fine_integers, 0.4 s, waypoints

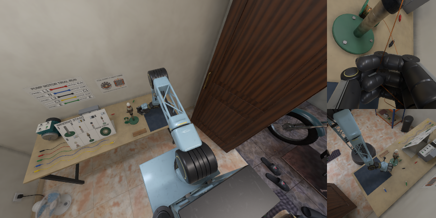R 839 112 72, 42 66 -62, 77 9 63, 0, tips 0 9 157, 30 -25 123, 0 -18 118, -30 -25 119. Base. Camera 9 172 1091, 57 -26 -78, -42 -91 0
83865,11176,7236,-15928,-22974,-13604,0,0,895,15665,3034,-2497,12350,0,-1827,11806,-3034,-2512,11910,0,0,0

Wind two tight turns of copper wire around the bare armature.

87286,12420,8840,-12293,-25651,-13959,0,0,1767,14909,3034,-2505,12336,0,-2332,11718,-3034,-2503,11905,-7,0,1
